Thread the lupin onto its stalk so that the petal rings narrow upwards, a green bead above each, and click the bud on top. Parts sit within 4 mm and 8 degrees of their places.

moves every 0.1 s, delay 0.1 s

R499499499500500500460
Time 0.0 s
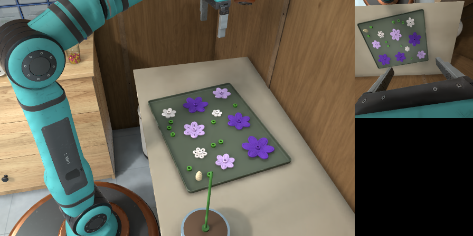C542 R527615480500600500462500593110

R501503496500499501460
R504508492499497501460
R510519483499494503460
R516529474497490505465
R521539466497487506500
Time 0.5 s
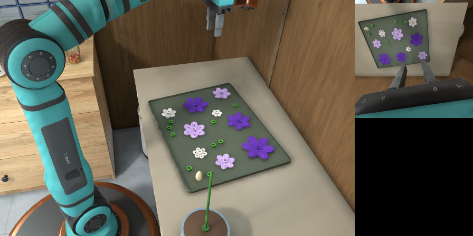C542 R530620476497600499457500590025

R524544462496485507500
R525546460495484507500
R526547459494484507500
R526547459494484506500
R526547459494484506500
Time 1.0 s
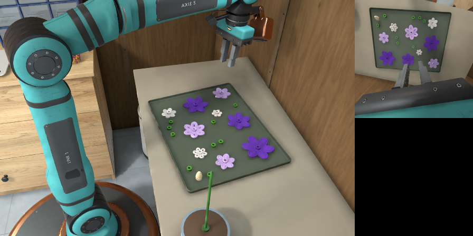C542 R541640459487599490437500578025

R526547459494484506500
R526548459493484506500
R526548460493484505500
R526548460492484505500
R526547460492484504500
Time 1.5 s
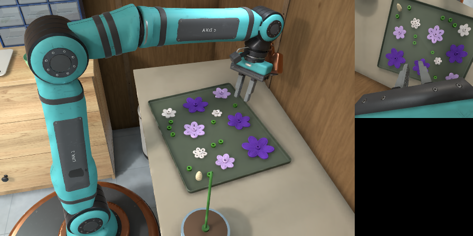C542 R552661442483596477421500561025

R526547460492484504500
R524544462492485503500
R522540466493486503500
R518532473494489502500
R513523480496492501500
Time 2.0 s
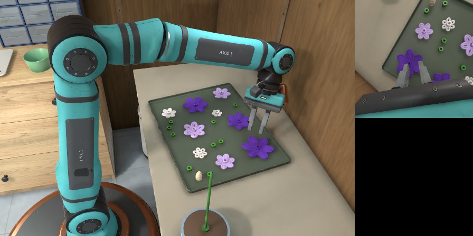C542 R563680427483592463409500542025

R507513488497495500500
hold
hold
R500499500
hold
hold
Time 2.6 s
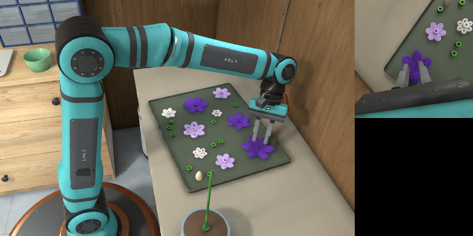C542 R565684424485591460408501538025

hold
hold
R498498500
hold
hold
R499498500
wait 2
R499505500500500500497
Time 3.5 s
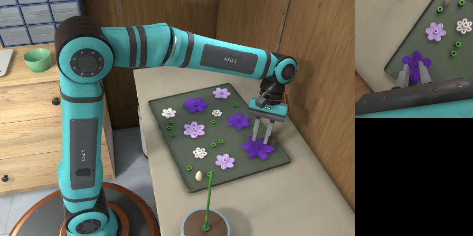C542 R564683424485591460408501538025

R499511500500500500496
R499517500
R499517500
R499515500
R499511500
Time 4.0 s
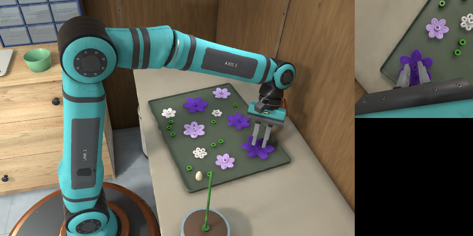C542 R564690424485591460408501538021

hold
hold
hold
R499499500500500500497
R499499500500500500496
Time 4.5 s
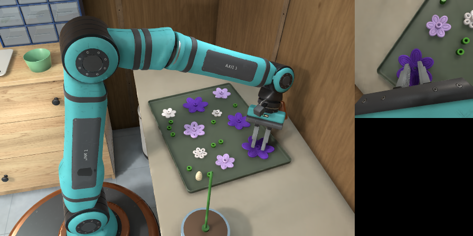C542 R564691424485591460408501538018

hold
R499499500500500500497
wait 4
R499489500500500500496
R499478499500500500509
R495462494
R491452486
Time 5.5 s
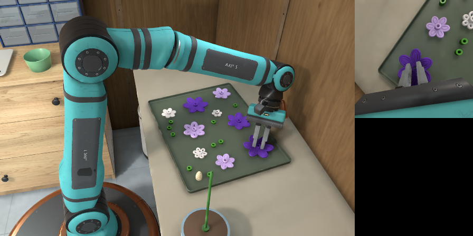C542 R564687424485590460408501538015

R484449475
R478450466
R474452461500500500500
R473453459
R473453458
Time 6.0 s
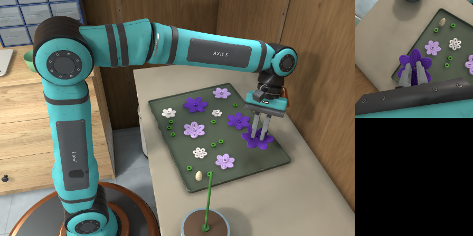C542 R557667412485591461408501538015

R473454458
R473454458
R473454459
R473453459
R473453459
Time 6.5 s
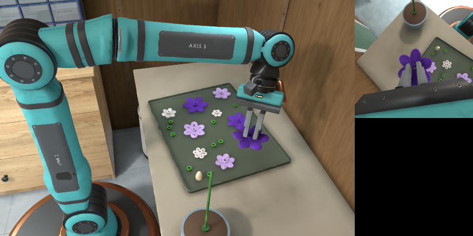C542 R546648394485591461408501538014

R472454458
R472454458
R472455457
R471457457
R471462456
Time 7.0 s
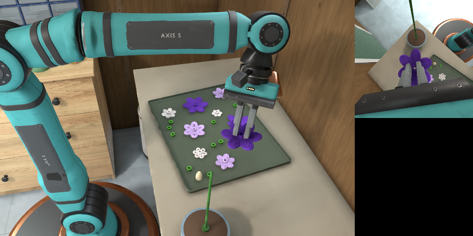C542 R534628376485591461408501538014

R472468458
R477477465499500500497
R483485474499500500496
R490492486499500500509
hold
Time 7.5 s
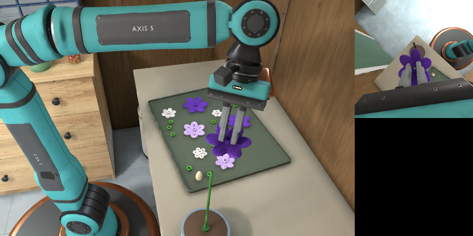C542 R524617361485591461408501538014

R498499499500500500497
R499499500500500500509
hold
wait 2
R494500491
R488500482
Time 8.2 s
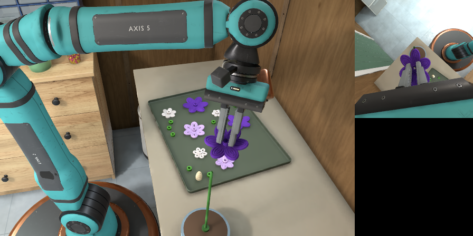C542 R524617359485591461408501538013

R481501471
R479501468
R481504471
R486507479
R492511488
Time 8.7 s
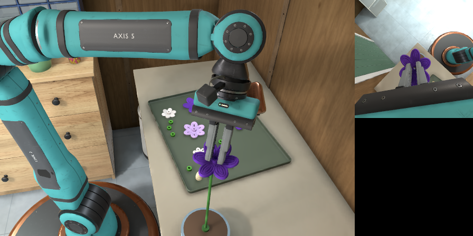C542 R517619348485591461408501538013

R497513495
R498518499
R499524500
R499536500
R500551500
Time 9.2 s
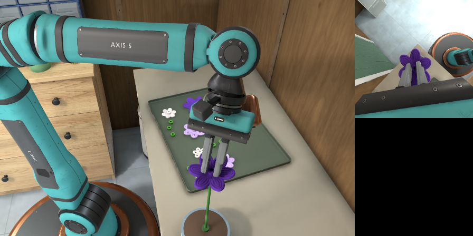C542 R516625347485590460408501538014

R499564500
R499560500501500499509
R499558500
R499558500
R499557500
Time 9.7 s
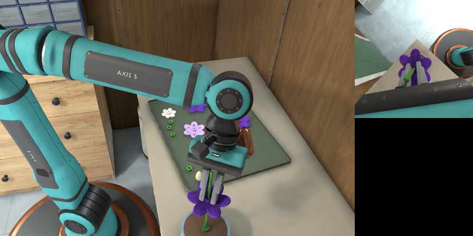C542 R516652346484591461408501539014

R499556500
R499551500
R499543500
R499529500
R499517500
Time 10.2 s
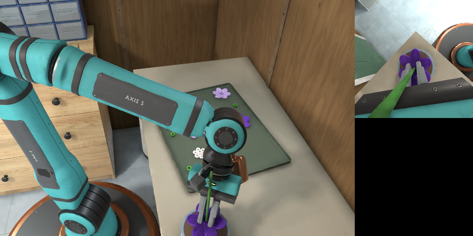C542 R516673346485591461408501538014

R499507500
R499502500500500500511
R499500500
hold
hold
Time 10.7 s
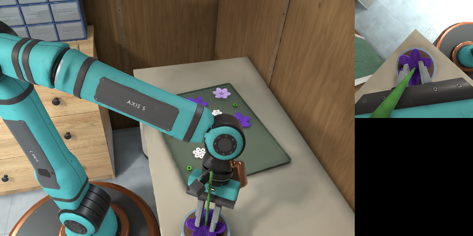C542 R516675346485591461408501538025

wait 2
R498494506500500500507
R498488513
R500483528
R502484542
R502489556
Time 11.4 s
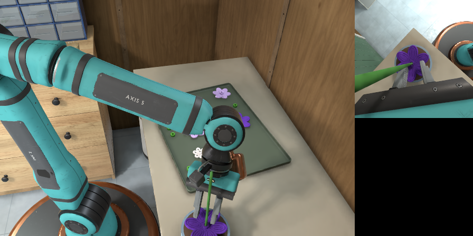C542 R516671354485591461408501538032

R500496563
R495506565
R490515564
R485523562
R483527561501500500497
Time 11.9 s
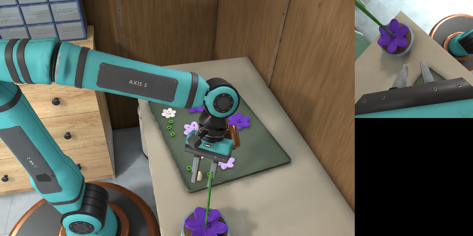C542 R514674381485590460408502538032

R482528558
R483527554501500500497
R486522543
R490516531
R494508516
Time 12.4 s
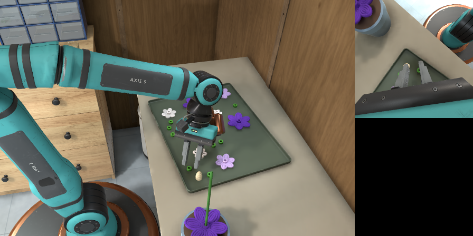C542 R508684402485590460407502538026

R497503507
hold
hold
hold
R499506500500500500497
R500512500500500500496
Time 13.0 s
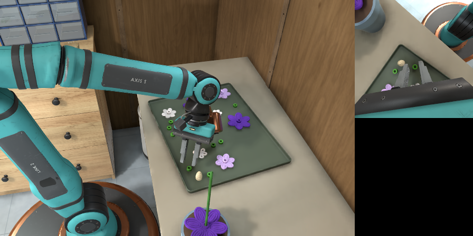C542 R508686404485591461408501538026

R500516500
R500516500
R499513499
R499510499
R499506499
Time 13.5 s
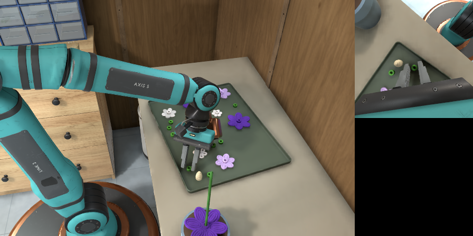C542 R508692403485591461408501538022

R499503500
hold
R499499500500500500497
R499499500500500500496
hold
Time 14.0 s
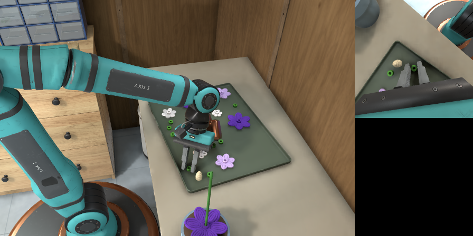C542 R508693404485591461408501538018

R500499500500500500497
hold
hold
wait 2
R499488499
R499476498
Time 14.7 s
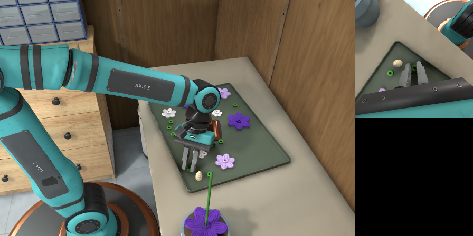C542 R508693404485591461408501538016

R500458493
R501447487
R502441477
R503439469
R504439463
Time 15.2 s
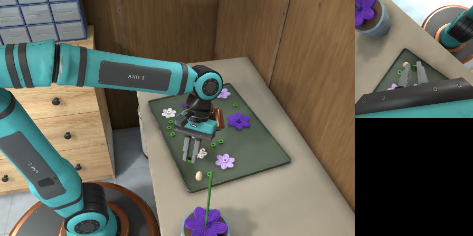C542 R509674399485591461408501538016

R505439462
R505439461
R504439461
R504439461
R504440461
